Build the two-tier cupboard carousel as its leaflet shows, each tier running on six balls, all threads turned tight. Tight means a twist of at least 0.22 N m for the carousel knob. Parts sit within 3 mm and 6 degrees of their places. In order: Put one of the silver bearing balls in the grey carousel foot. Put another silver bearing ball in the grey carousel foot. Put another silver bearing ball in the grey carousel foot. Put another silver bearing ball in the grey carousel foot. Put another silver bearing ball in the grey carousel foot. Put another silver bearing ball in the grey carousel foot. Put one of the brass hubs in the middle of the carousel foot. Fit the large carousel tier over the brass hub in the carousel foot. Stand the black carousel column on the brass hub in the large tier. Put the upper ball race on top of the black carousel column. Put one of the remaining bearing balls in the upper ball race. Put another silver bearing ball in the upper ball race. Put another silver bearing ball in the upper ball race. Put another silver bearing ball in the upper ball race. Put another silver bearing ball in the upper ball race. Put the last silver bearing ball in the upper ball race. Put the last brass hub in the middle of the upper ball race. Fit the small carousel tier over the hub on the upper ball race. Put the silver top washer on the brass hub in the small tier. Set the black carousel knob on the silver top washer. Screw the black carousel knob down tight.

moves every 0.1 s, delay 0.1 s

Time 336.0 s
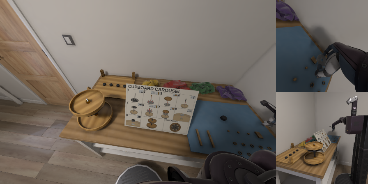C546 R682622307500600500599500512018t514518591i514560592m505537555r491535548l482534544e617552258 E484546

hold
hold
hold
hold
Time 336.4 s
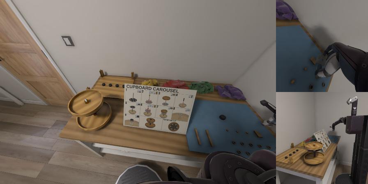C546 R681623308499600500599501512018t514518591i514560592m505537555r491535548l482534544e613552259 E484546

hold
hold
hold
hold
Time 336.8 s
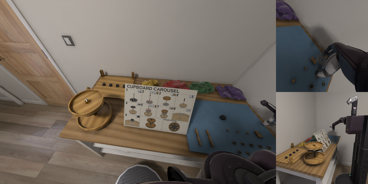C546 R681623308499600500599501512018t514518591i514560592m505537555r491535548l482534544e614552259 E484546

hold
R489497508500496500500
R480495517500492500500
R469493527500488500500
